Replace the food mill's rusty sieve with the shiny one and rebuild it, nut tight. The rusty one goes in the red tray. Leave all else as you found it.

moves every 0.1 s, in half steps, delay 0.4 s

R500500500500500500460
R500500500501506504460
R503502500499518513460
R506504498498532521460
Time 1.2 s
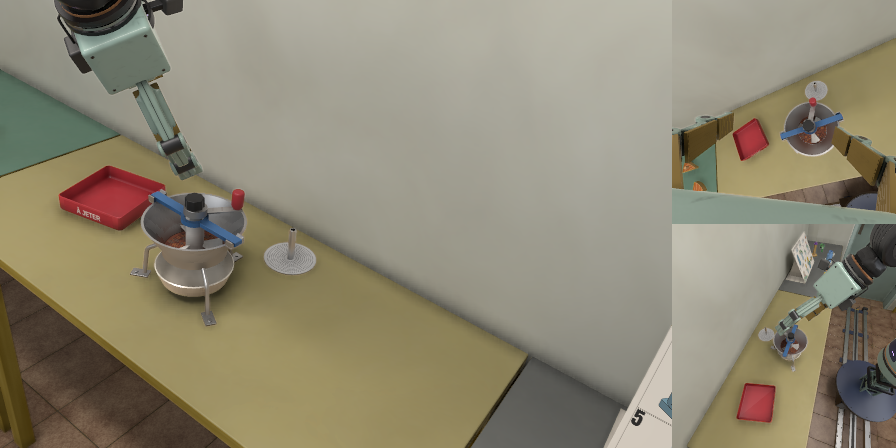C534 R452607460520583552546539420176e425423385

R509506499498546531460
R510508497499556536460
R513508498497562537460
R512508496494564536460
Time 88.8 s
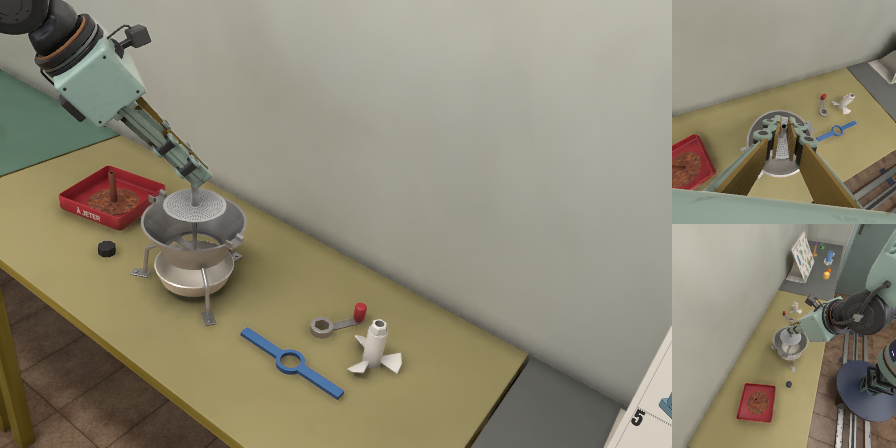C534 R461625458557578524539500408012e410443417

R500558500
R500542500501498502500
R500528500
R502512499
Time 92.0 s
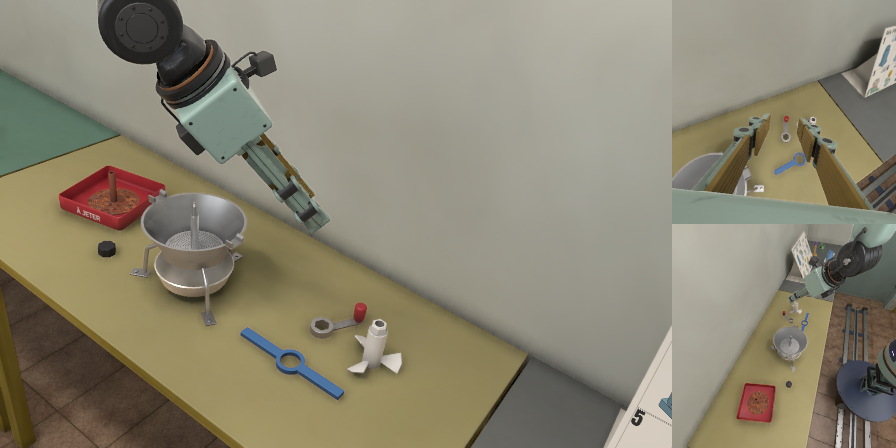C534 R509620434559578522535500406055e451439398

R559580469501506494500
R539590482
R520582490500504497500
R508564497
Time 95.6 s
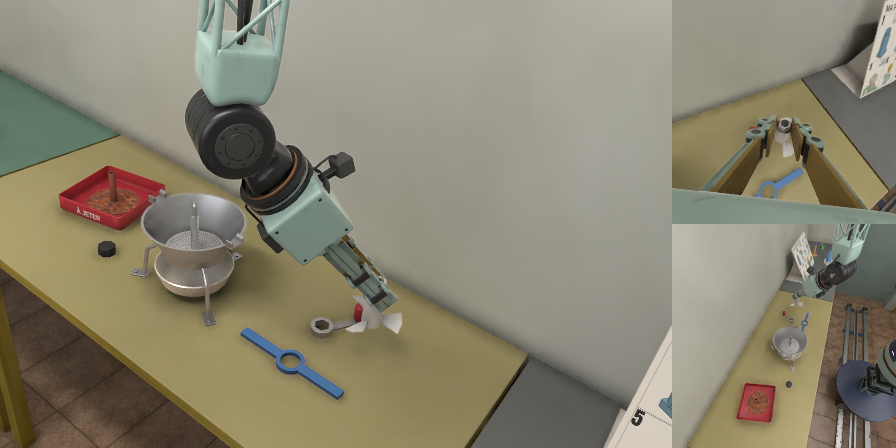C534 R530638424561576521533500406028e476456403

R407454549500496500500
R403464550500496500500
R400474553500496500500
R397480552500496500500
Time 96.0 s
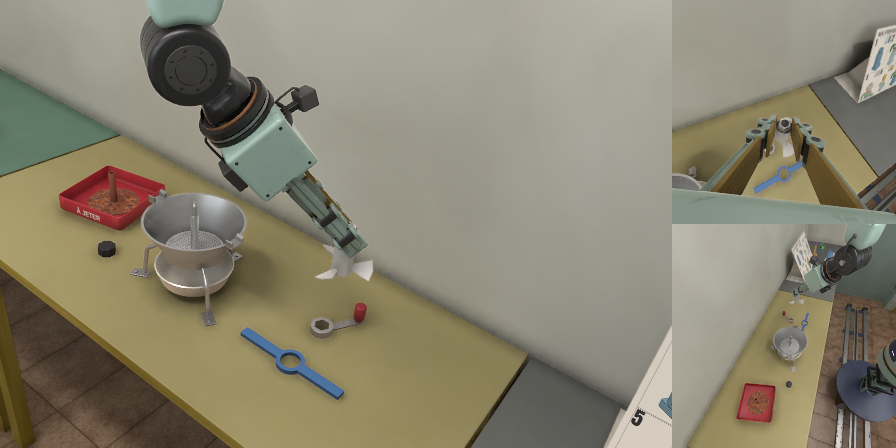C534 R514623431561576523535500406028e455441400

R397488552501496502500
R397492552500496503500
R397498555500494503500
R398502554
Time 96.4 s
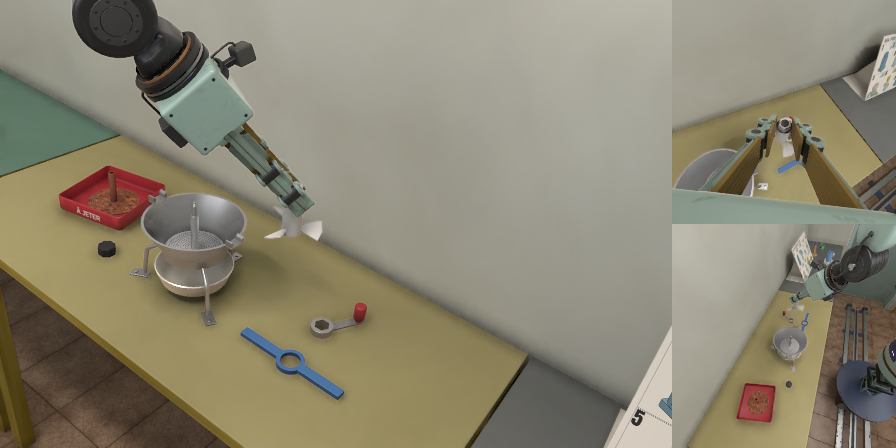C534 R494617442561575524537499407028e435436403

R408508547501496502500
R423516541501496502500
R451520528
R475522516
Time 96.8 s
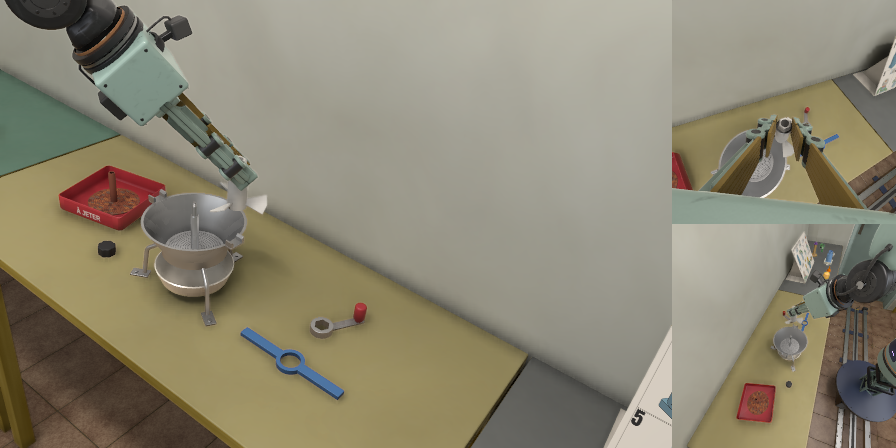C534 R472615452560576525539499408028e417436407

R492516506
hold
hold
R502500499
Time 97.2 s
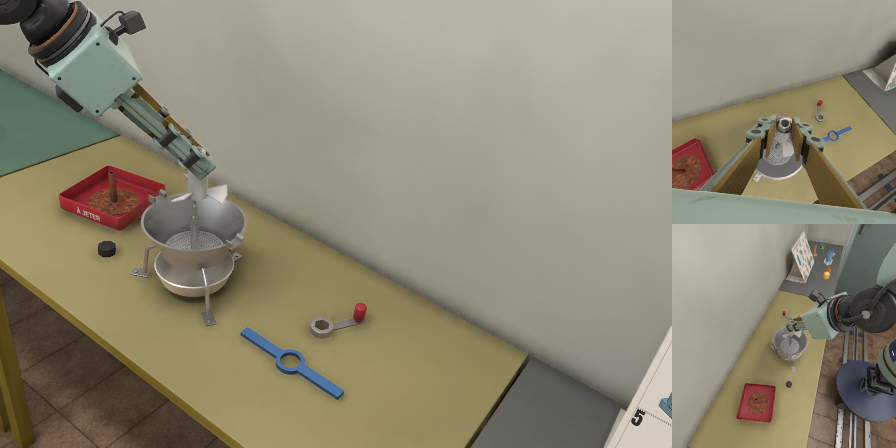C534 R461619458560576526540499408028e408440413

R502502499500498500500
R502512499
R500524497
R500534500
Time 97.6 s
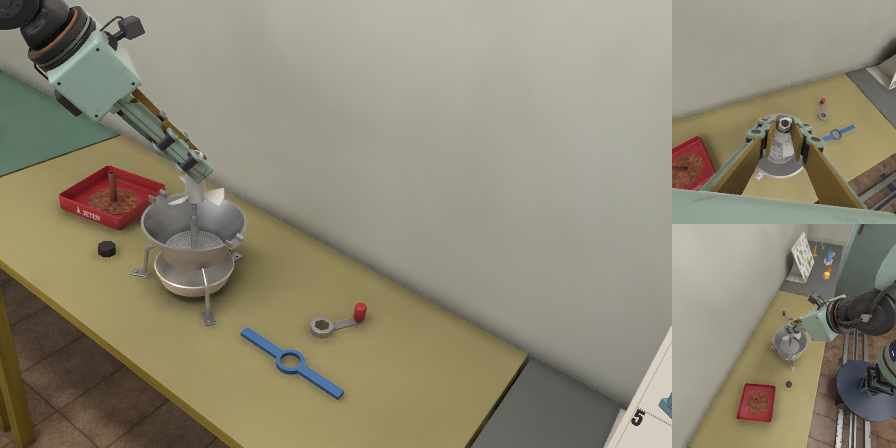C534 R460620459559576526541500409028e408440413

R500536500
R500532500
R500530500
R499540498
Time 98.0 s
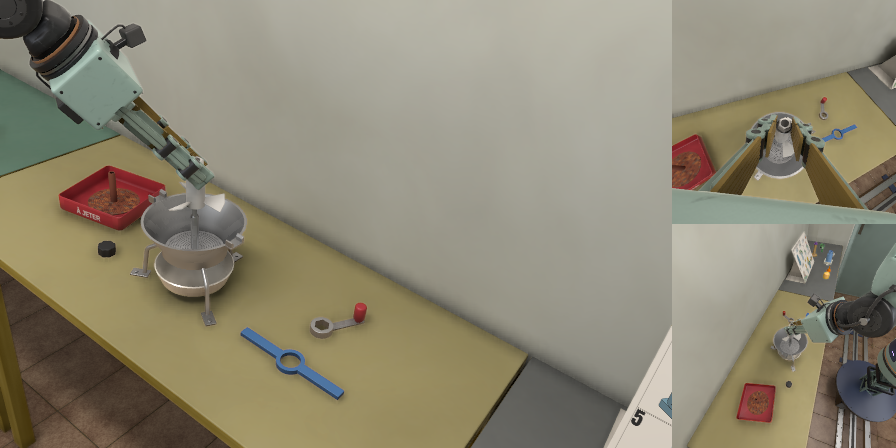C534 R461624458559576527541500409028e409443417

R500554500500498500500
R500560500
R500556500
R500544500
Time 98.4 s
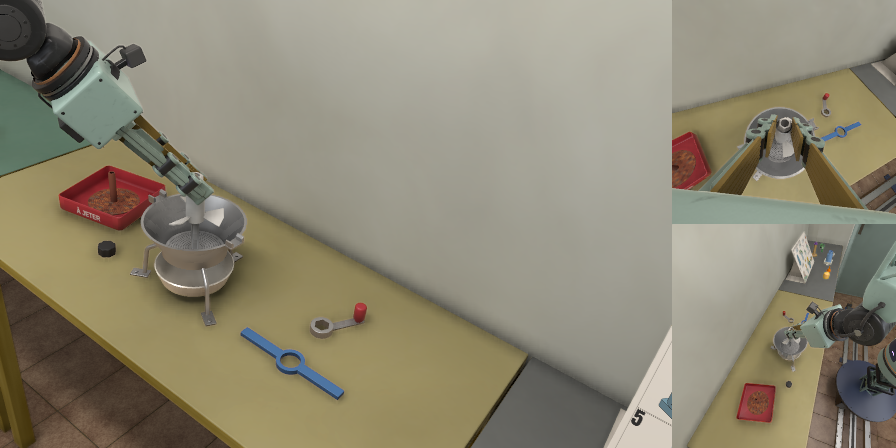C534 R461632458559576527542500409028e409450424

R500528500
R500512500
hold
hold
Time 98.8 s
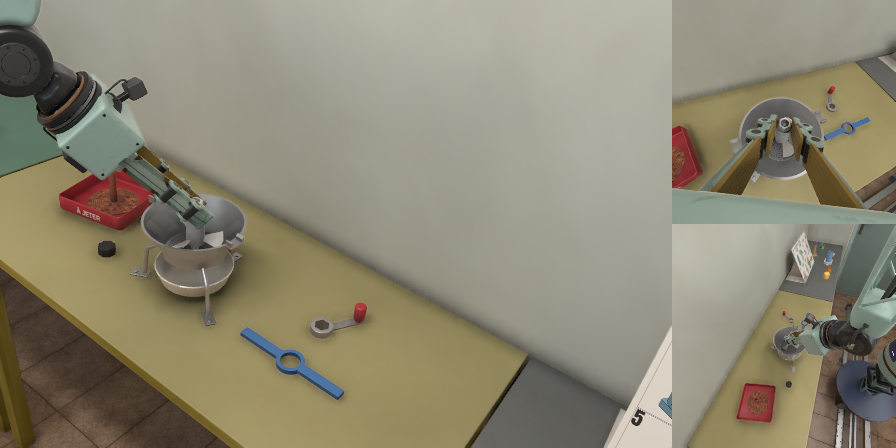C534 R461643458560575527542500409028e410461435

R500508500500500503526
hold
hold
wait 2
R500496500500500500500
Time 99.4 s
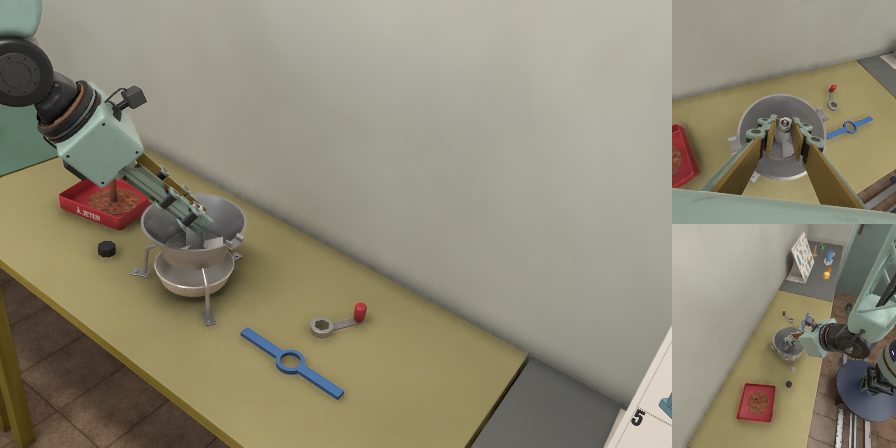C534 R460644458560575527542500409028e410462436

R500488500
R500470500
R502442499500504500500
R506416495500508500500
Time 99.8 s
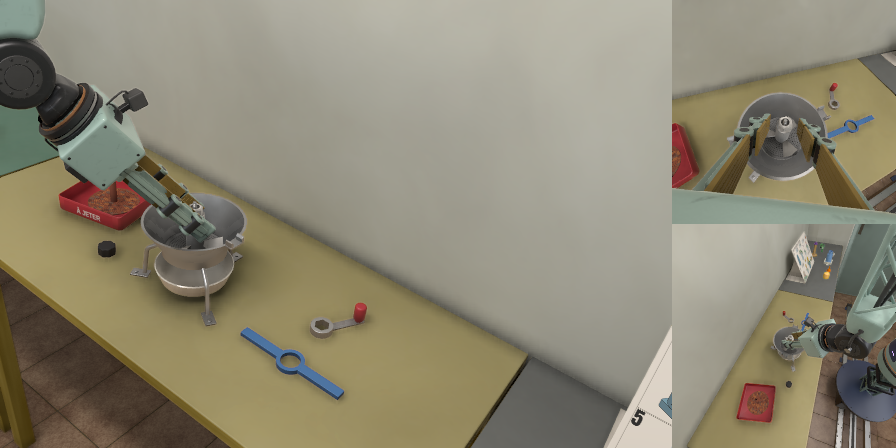C534 R460645458559576527542500409054e411462436

R512406489500512500507
R522412476498514501500
R535434467498514501500
R547456456500514500500
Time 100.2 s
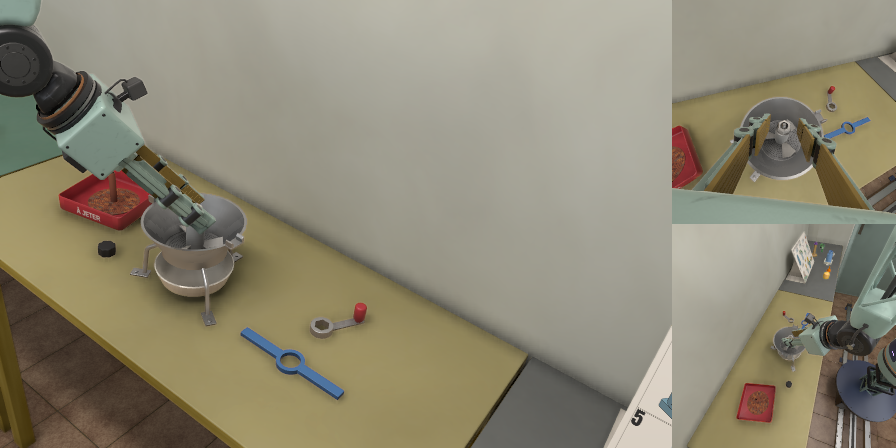C534 R461637458560576526541500409054e409452427

R559480445500514500500
R571498434499514498500
R579510425499516498500
R580520423499518498500
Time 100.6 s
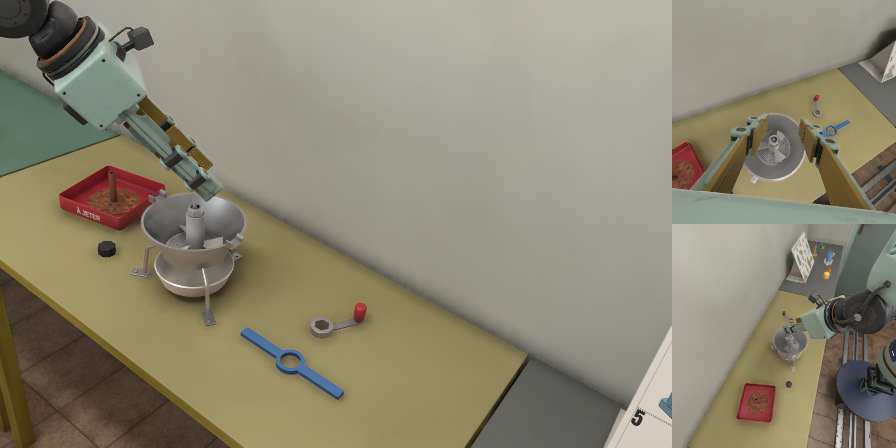C534 R466620453561577521533500405061e413439411

R579530425499518498500
R576544428499518498500
R570560432499520498500
R563574440499522498500
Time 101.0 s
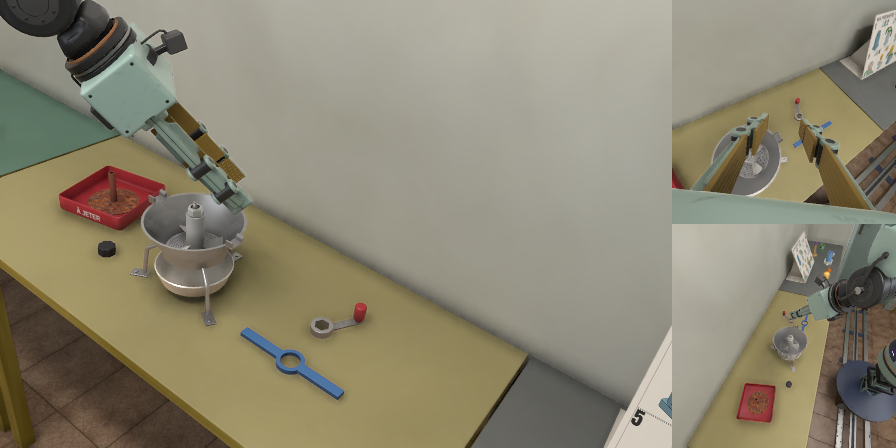C534 R481620439562577515523500403061e426438408

R551588451499520498500
R539602462499520498500
R526606474499518498500
R515604484499516498500
